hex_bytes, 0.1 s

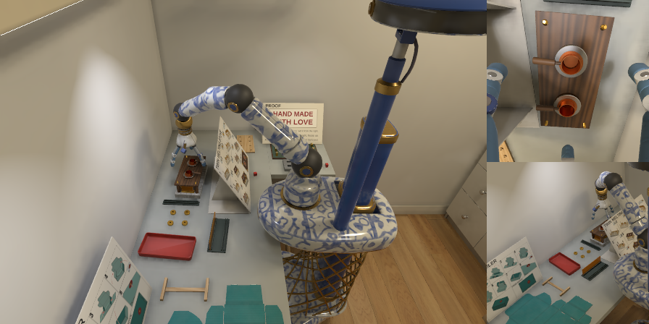R -241 829 1073, 1 100 5, -88 -2 48, 142, tips 0 -82 147, 71 41 146, -71 41 146. Base. Camera 993, 1 62 78, 100 -1 0

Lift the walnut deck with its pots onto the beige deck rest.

74D86A7FF80A7F684A000800800800800800800800800800800800800
